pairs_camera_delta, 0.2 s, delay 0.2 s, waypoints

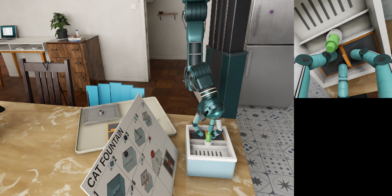R 243 138 803, 6 89 45, -45 -38 81, 27, tips 0 -22 152, 22 13 152, -15 9 151. Base. Camera 592, -6 -89 -46

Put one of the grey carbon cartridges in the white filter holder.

position x=+0 y=+0 z=+0 grip=-3 thumb thumb_x=+0 thumb_y=+3 thumb_z=+0 index index_x=-4 index_y=-2 index_z=+0 middle middle_x=-1 middle_y=+1 middle_z=+2 | base forward=+0 left=+0 turn_left=+0.0
